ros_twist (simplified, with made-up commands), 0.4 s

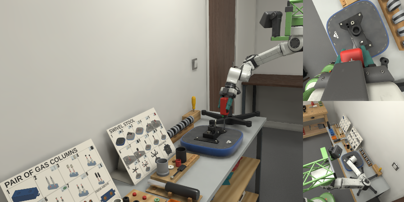R 703 325 224, 13 49 -86, 97 -26 0, 46. Base. Camera 157 1951 729, 54 -80 -25, -84 -54 -6

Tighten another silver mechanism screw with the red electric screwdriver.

twist: {linear: {x: 0.000, y: 0.000, z: -0.002}, angular: {x: 0.00, y: 0.00, z: 0.00}}
gripper: {position: 0.037}
cmd_vel: {linear: {x: 0.000, y: 0.000}, angular: {z: 0.000}}
